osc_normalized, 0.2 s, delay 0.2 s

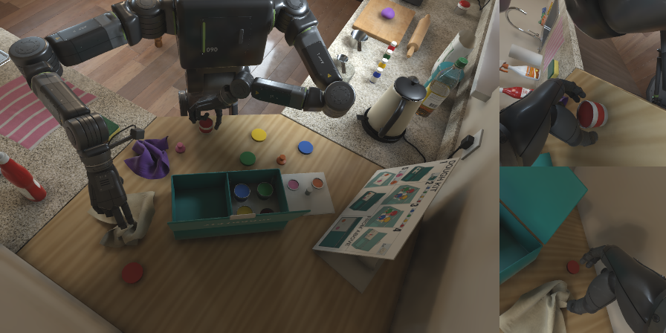R 533 -345 183, 1 1 -100, 98 18 1, 74, tips 15 2 125, 24 91 126, 6 91 125, -10 40 66, -21 39 60. L 175 -76 45, 27 -16 -95, 50 87 0, 68, tips 15 -6 125, 24 -90 126, 6 -89 125, -10 -40 66, -21 -39 59. Base. Camera 926 -199 988, -49 22 -85, 22 97 12

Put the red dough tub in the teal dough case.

[0.000, 0.000, 0.000, 0.000, 0.000, 0.000, -0.55, 0.000, 0.000, 0.000, 0.000, 0.000, 0.000, 0.000, 0.000, 0.000, 0.000, 0.000, 0.000, 0.000, 0.000, 0.000, 0.000, 0.000, 0.000, 0.000, 0.000, 0.000, -0.40, 0.001, 0.019, 0.000, 0.000, 0.007, 0.000, -0.001, -0.009, 0.000, -0.001, 0.001, 0.006, 0.000, 0.000, 0.000, 0.000, 0.000, 0.000]
